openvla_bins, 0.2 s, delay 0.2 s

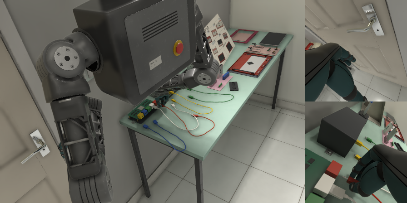R 56 17 1522, 11 78 62, 62 -54 57, 7, tips 15 34 124, 23 56 125, 6 56 125, -10 42 56. L -309 194 1042, 15 80 58, 96 -25 10, 96, tips 15 12 123, 21 -106 124, 4 -106 125, -13 -107 122. Base. Camera 949, -14 -81 -58

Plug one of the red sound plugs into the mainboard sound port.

126 127 129 128 128 128 0 128 128 128 128 128 128 128 128 128 128 128 128 128 128 128 128 128 128 255 128 128 128 128 128 128 128 128 128 128 128 128 128 128 128
